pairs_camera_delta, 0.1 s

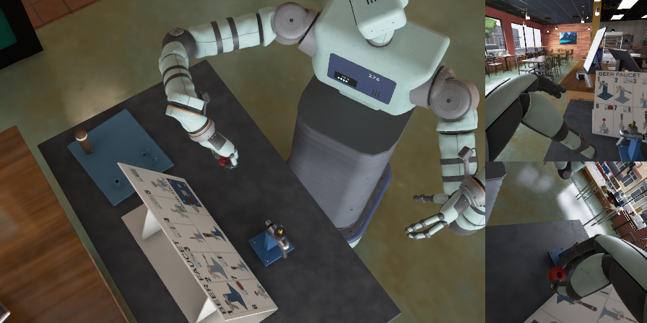R -48 -5 1494, -3 46 89, 84 49 -23, 17, tips 13 24 104, 20 54 105, 6 52 105. L 373 115 1289, -78 18 60, 34 -68 65, 81, tips 13 10 103, 18 -89 104, 3 -89 105. Base. Camera 1522, 2 -46 -89

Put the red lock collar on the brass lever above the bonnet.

R: position x=+40 y=+20 z=-31 rotation rx=-0.1 ry=-2.1 rz=-5.2 grip=-15 thumb thumb_x=+0 thumb_y=+6 thumb_z=-1 index index_x=+0 index_y=-3 index_z=-1 middle middle_x=+0 middle_y=-4 middle_z=-2 | L: position x=+0 y=+0 z=+0 rotation rx=+0.0 ry=+0.0 rz=+0.1 | base forward=+0 left=+0 turn_left=+0.0
